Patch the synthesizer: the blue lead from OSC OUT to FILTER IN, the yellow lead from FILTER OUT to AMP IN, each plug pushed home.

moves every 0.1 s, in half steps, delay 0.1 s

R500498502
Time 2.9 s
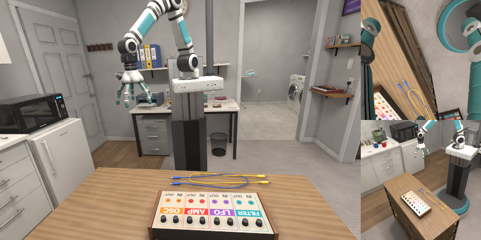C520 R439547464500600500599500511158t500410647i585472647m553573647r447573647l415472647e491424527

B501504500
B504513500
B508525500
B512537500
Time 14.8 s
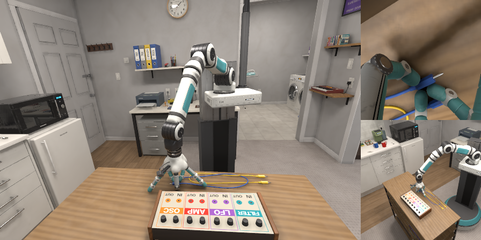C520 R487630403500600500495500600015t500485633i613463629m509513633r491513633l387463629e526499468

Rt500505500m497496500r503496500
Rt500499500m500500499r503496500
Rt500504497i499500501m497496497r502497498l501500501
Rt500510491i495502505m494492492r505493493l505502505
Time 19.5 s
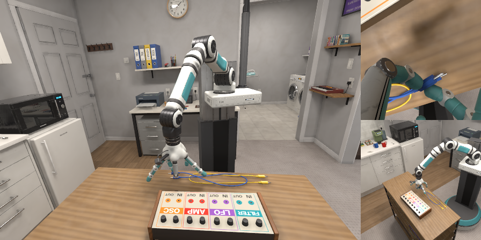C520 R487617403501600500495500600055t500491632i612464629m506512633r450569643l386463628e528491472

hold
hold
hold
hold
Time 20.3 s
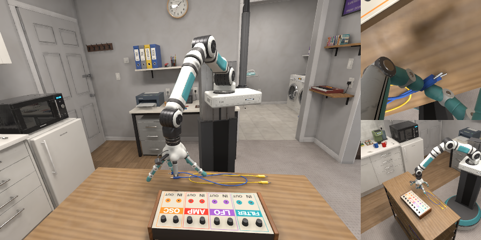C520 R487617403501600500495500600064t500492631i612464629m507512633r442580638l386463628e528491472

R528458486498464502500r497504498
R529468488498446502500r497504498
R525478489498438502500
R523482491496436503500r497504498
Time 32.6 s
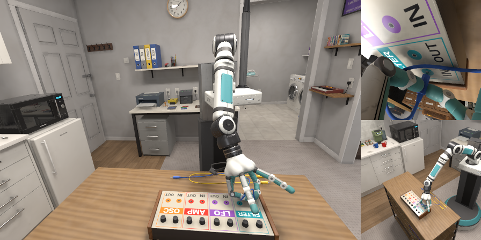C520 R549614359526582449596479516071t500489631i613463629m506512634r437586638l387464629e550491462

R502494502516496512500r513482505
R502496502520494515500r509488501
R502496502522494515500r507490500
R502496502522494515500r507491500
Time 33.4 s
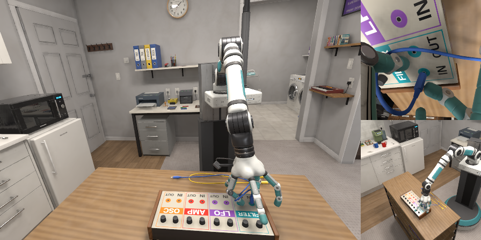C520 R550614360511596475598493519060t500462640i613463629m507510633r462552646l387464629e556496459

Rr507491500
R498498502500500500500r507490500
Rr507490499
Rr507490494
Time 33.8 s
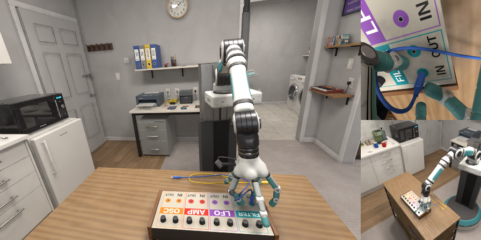C520 R550613360508598481598496520051t500462640i613463629m507510633r470542647l387464629e557497458

Rr507491491
Rr506491489
Rr506492491
Rr506492495
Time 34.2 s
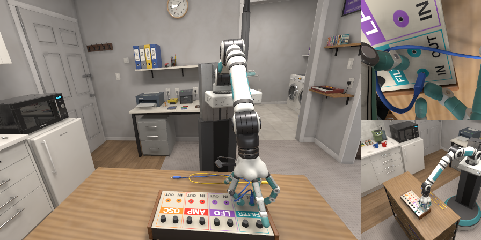C520 R550614360508598481598496520041t500462640i613463629m507510633r479529638l387464629e557497458

Rr506491498
Rr503495499
Rr503495499
Rt500508496m497496497r502497498
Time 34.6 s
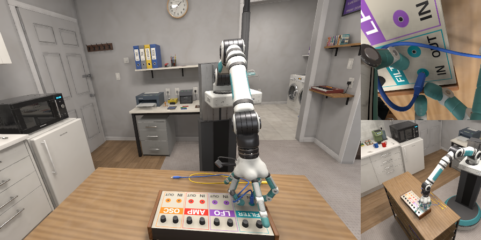C520 R550614360508598481598496520033t500462640i613463629m507510633r486519633l387464629e557497458

Rt500520485i497501503m493490491r507491493l503501503
Rt500506493i500501500m505507500r501499500l500499500
Rt500503498i501500499
Rt500501503r498503504l499499499
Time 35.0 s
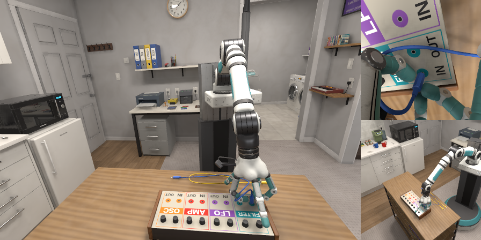C520 R550614360508598481598496520016t500476630i612464630m505507630r490514629l388464630e557497458

Rt500505501i502499498l499500499
Rt500502499m499499499r501500500
Rt500509494i499500500m494491494r505493494l502501502
Rt500502500i502499498m501501500r500499500l499500498
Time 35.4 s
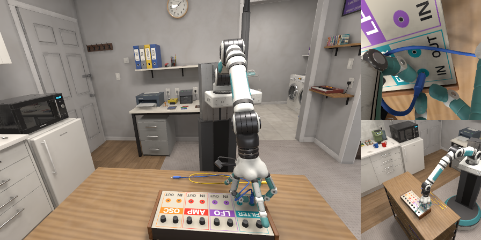C520 R550614360508598481598496520025t500477632i611464631m511515632r488517633l388464630e557497458

Rt500501502i503499497r499501502
Ri504499496l497499497
Rr499502501l498499498
hold
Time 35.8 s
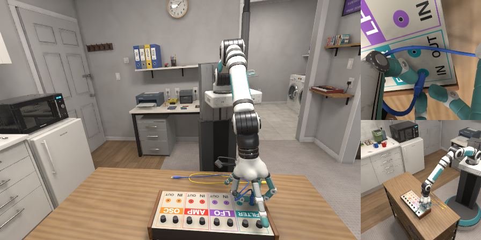C520 R550614360508598481598496520022t500480632i611464630m511515632r489515633l390464632e557497458

Ri503499497l496499496
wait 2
Rt500504500i502499498m498498500r502497500l498499498
R498500500t500505500m497496500r503496500
Rt500505500r503496500
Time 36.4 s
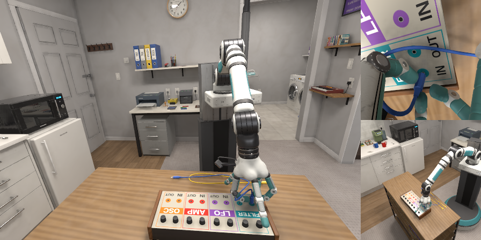C520 R550614360508598481598496520019t500483633i612464630m511515632r490514633l389464631e557498457

Rt500505500m497496500r503496500
Rt500505500m497496500r503496500
Rt500505500m497496500r503496500
Rt500500499m497496500r500499500
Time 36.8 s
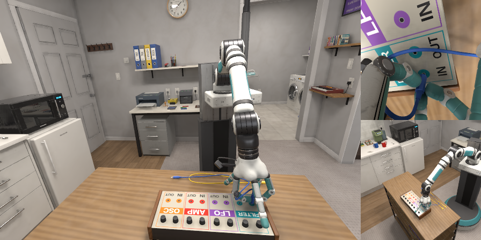C520 R550614359508598481598496520010t500488633i612464630m508511633r492511633l389464631e557498457

Rt500504497m498497498r502496497
Rt500513489i498501502m494491491r507490490l501501501
Rt500517486i495502505m492489488r510488487l505502504
Ri492503507l507502506
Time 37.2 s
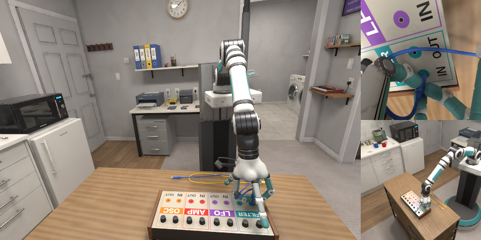C520 R550614360508598481598496520007t500489632i611464631m507509632r493510633l390464632e557498457

Rt500515487i493502506r509488489l506502505
Ri493502505l504501503
Rl503501502
hold
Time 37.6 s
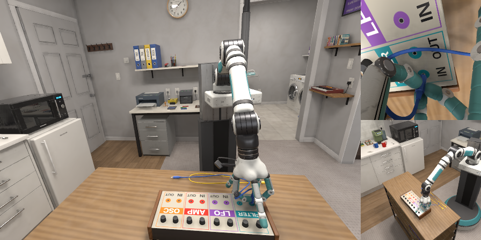C520 R550614360508598481598496520007t500489633i601467639m507510632r493509632l399467639e557498457

Ri495502503l502501501
R502502502i494502504m492488488l503501502
R500506502t500516486i494502504m491487487r509488488l504501503
R500510502t500518484i496501502m490486485r511486486l504501503
R500514502t500520482m489484484r512485484l502500501
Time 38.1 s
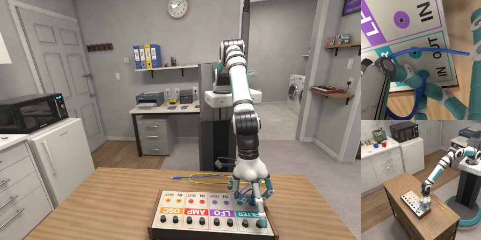C520 R550614360507598480598497520007t500489632i595469643m507510632r493509632l402468641e557498457

R502516502t500520481m489484483r512484483l498499498
R502520502i498501501
R502520502i497501501
R502518502
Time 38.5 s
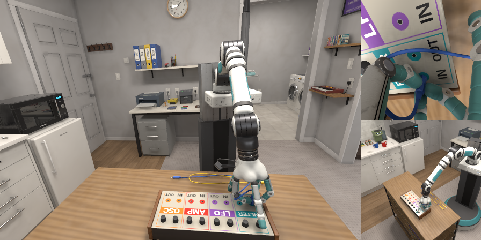C520 R550616360507598480598497520007t500489632i593470644m507510632r493509632l405469643e557499457

Ri497501501
R502518502
R502518502502500500500
hold
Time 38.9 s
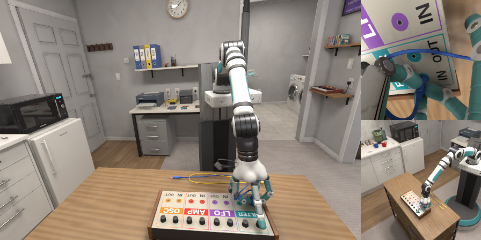C520 R549616360507598480598497520007t500489632i589471645m507510631r493509632l405469643e557500457

hold
R502512502
R502506502
R502498502
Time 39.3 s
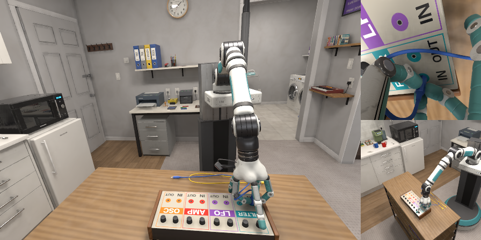C520 R549616360507598481598497520007t500489632i589471645m507510632r493509632l405469643e557500457

R502494502
R502494502
hold
hold
Rt500518483i502499499m490486486r510486486l494498496
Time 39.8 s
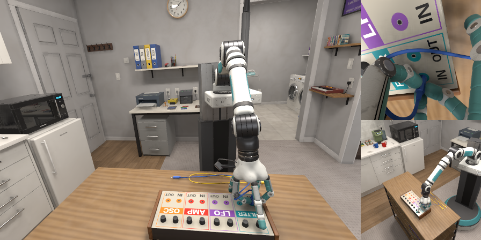C520 R550616360507598481598497520006t500489632i589471645m507510632r493509632l405469643e557499457

Rt500508491i510497495m495494493r505494493l493498496
Rt500496498i516495490m502503499r498504499l488496491
Rt500491500i517494489m505507500r495507500l485495488
R500494502t500490501i515495489m506508501r494508501
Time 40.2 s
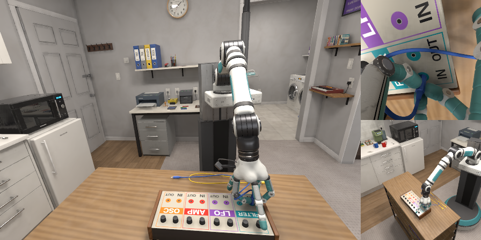C520 R550615360507598481598497520010t500487631i600467639m508510631r492510631l397466638e557499457

R498496502t500492502r496506502
Rm501502501r498502501l497499497
hold
R498488502i501500499l499500499
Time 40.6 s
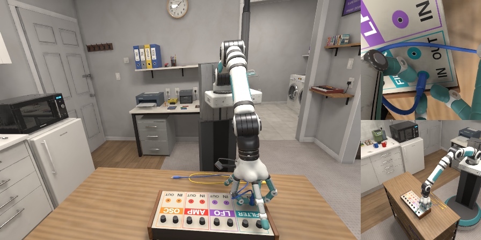C520 R550615359507598481598497520026t500478633i612463630m512517632r488517633l388463630e557499457

R500466502r501500500l498500498
R499444504t500501500
R495428509
R486430514502514498500t500502500i502499498l497499497
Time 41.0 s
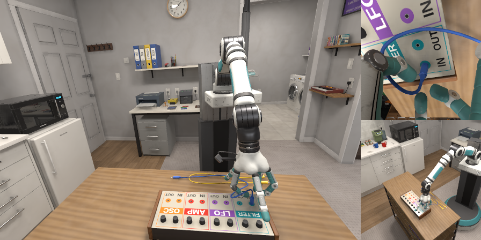C520 R550606360507598481598497520026t500478633i611464631m512517633r488517632l389464631e557495459

R475446522503538494500
R470466528507556491500
R468480531507564489500i501500499
R468492531507566489500
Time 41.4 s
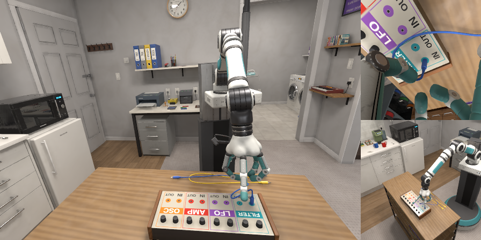C520 R544596364506598482599491488025t500479633i613463629m512517633r488517632l388464630e556486464

R470496528507566491500
R471498526507566491500
R471498526505566491500
R471498526505566491500
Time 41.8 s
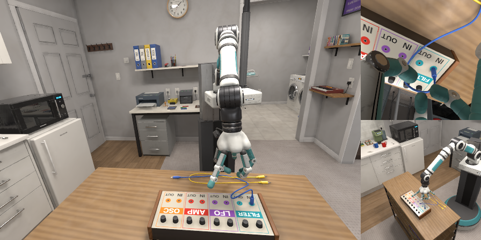C520 R537595370505599483579486440025t500479633i611464631m512517633r488517632l388464630e553482467

R473498524505564491500
R475498524505564491500
R477498523505564491500
R477498523505564491500
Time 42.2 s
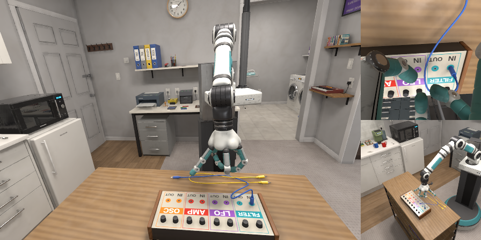C520 R531595375503599485540485409025t500479633i611464631m512517633r488517632l388464630e551480469

R475498524505564491500
R475498522505564493500
R477498521505566493500
R479498521503568494500
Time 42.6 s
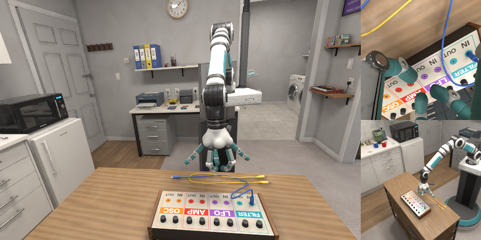C520 R525596380502599488484488402025t500479633i611464631m512517633r488517632l388464630e548478471

R477498521503566494500
R477498521503564494500
R479498523503564494500
R479498523503566494500
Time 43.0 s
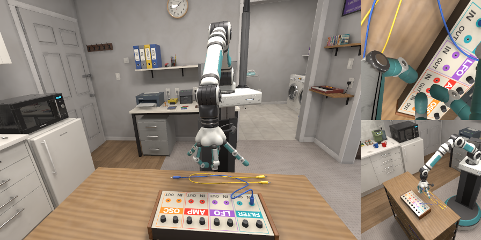C520 R520596385502599489438493422025t500479633i611464631m512517633r488517632l388464630e546477473

R477498521503568494500
R478498519503568496500
R479498521503566496500
R477498523503564496500
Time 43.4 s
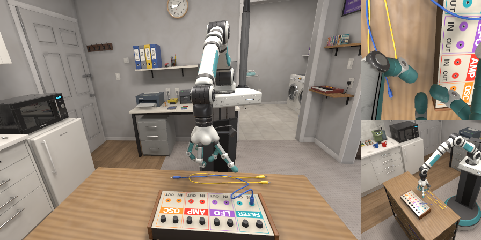C520 R515596389501600491407497464025t500479633i611464631m512517633r488517632l388464630e544476474

R477498523503564496500
R479498521503564496500
R477498521503566496500
R477498523502568498500
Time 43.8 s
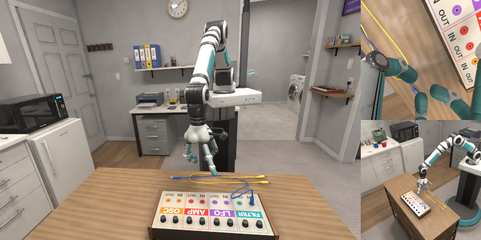C520 R510596394501600494401501513025t500479633i611464631m512517633r488517632l388464630e542475476

R477498523502568498500
R477498523503566496500
R475498524504564497500
R475498524502564498500
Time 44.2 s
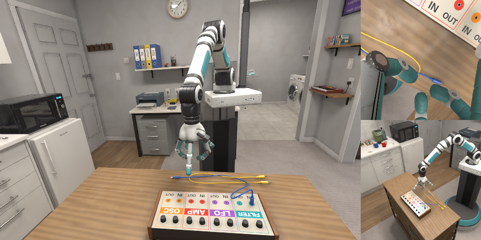C520 R505596398500600496417503555025t500479633i611464631m512517633r488517632l388464630e540475477

R475498526502566498500
R471496526502566498500
R471496526502566500500
R471500528504566499500
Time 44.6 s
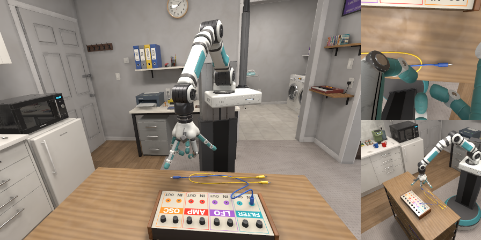C520 R499595403500600497454503589025t500479633i611464631m512517633r488517632l388464630e538474479

R470502530504566499500
R468510531502564500500
R466522533502562500500
R470544528502546500500
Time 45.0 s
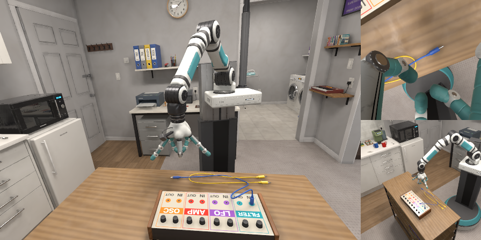C520 R491598410500600500509500600025t500479633i611464631m512517633r488517632l388464630e533475481

R479572521500520500500
R488586514
R493580509
R497566504
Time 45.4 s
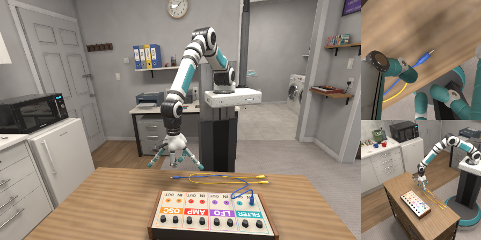C520 R487616413500600500518500598025t500479633i611464631m512517633r488517632l388464630e528484476

R501554504
R501538504
hold
hold
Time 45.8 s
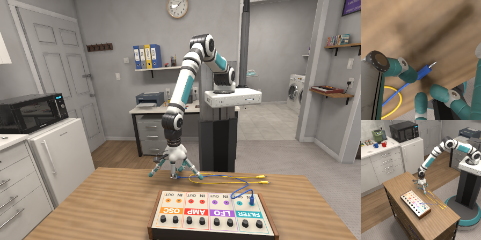C520 R487624414500600500517500598025t500479633i611464631m512517633r488517632l388464630e526489474

R502498502
R502498502
hold
hold
R504496501
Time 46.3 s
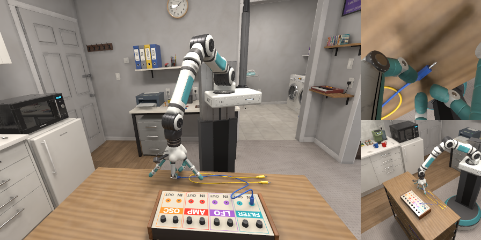C520 R487624414500600500517500598025t500479633i611464631m512517633r488517632l388464630e526489474

hold
hold
hold
R500514502
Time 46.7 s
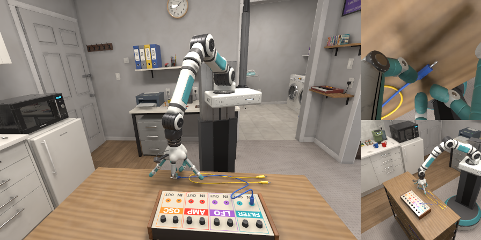C520 R487624413500600500517500598025t500479633i611464631m512517633r488517632l388464630e526489474

R500528502
R500528502
R500518502
R503510504
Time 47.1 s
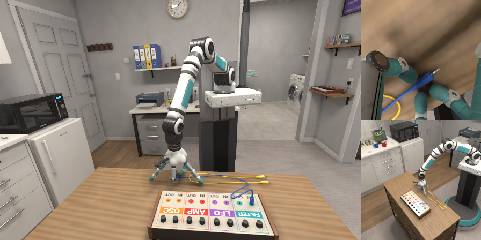C520 R487630413500600500517500598025t500479633i611464631m512517633r488517632l388464630e525492472

R502502502
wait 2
Rt500502499m499498500r501499500l499499499
Rt500505499m497496500r503496500
Rt500505500m497496500
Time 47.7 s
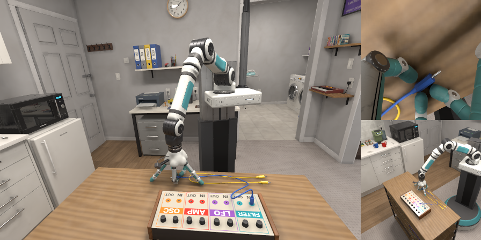C520 R487631413500600500517500598024t500480633i611464631m512516633r489516632l388464630e525493472

Rt500505500m497496500r503496500l499500499
Rt500505500m497496500r503496500
Rt500505500m497496500r503496500
Rt500503500m497496500r503496500
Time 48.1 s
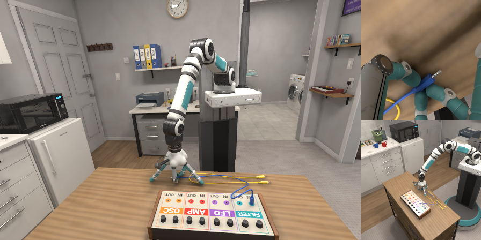C520 R487631413500600500517500598012t500486632i611464631m508512633r492512633l388463630e525493472

Rt500503497i501500499m498497497r501497497l499500499
Rt500508493i499500501m495493493r505493493l501500501
Rt500514487i496501504m492489488r508489488l504501503
Rt500514488i494502505r508489489l506502505
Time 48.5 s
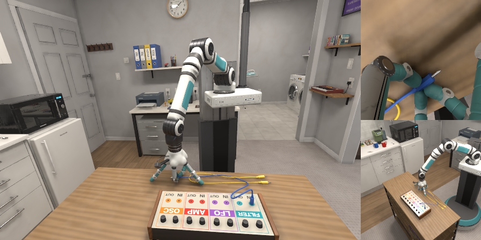C520 R487631413500600500517500598008t500488632i611464631m507510633r493510632l390464631e525493472

Rt500514488i493502506m492489489r508489489l506502505
Rt500514489i494502505r508489490l506502505
Ri494502505l506502505
hold
